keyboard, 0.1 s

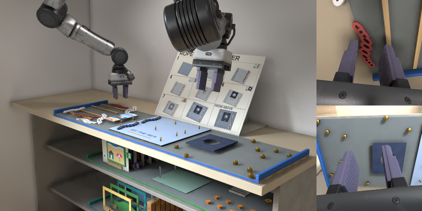R 139 197 1091, -15 97 -21, -80 0 60, 36. L -168 350 1715, 0 100 0, -93 0 -37, 33. Base. Camera 415, 0 22 97, 100 0 0

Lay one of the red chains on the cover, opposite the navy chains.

L> a3 f7 w8
